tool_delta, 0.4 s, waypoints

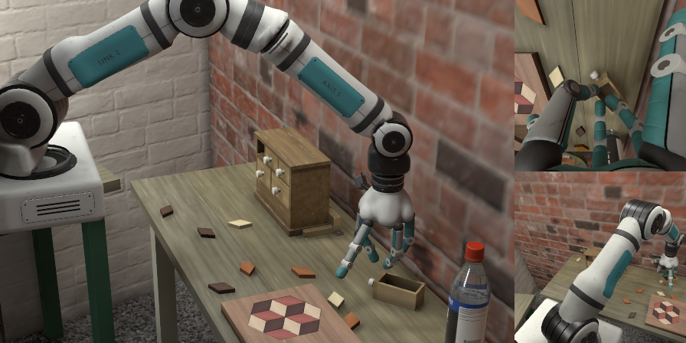R 236 768 1354, 0 100 0, 84 0 -53, 15, tips 0 -16 146, 111 -36 131, 9 13 147, -9 12 147, -107 -35 134. Base. Camera 1579, 0 40 92, 100 0 0

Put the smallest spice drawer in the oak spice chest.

R500500523500500499499i502499498m500500500r500499500l496499496
